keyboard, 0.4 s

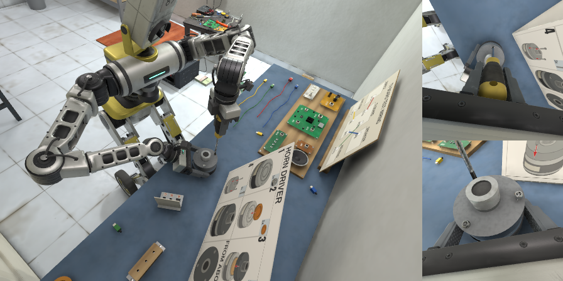R 48 733 494, 86 50 8, 9 0 -100, 92. L 83 546 510, 0 100 0, 39 0 -92, 33. Base. Camera 1538, 8 77 64, 99 -10 0

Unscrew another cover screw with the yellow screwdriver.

R> x4 L> s2 q51 x15
